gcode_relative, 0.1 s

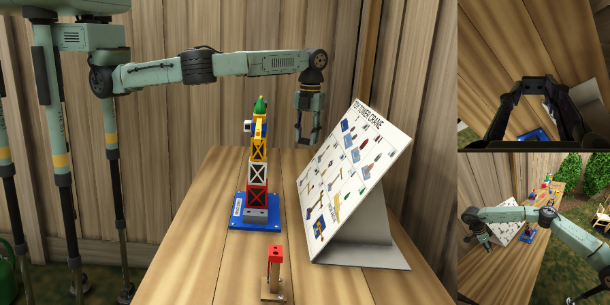R 856 125 855, 0 0 -100, 95 -32 0, 41. Base. Camera 945 -1039 1173, -28 91 -31, 96 29 1

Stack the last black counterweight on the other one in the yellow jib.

G91 G1 X-0.2 Y0.0 Z0.5 A0.0 B0.0 C0.0 S35.5
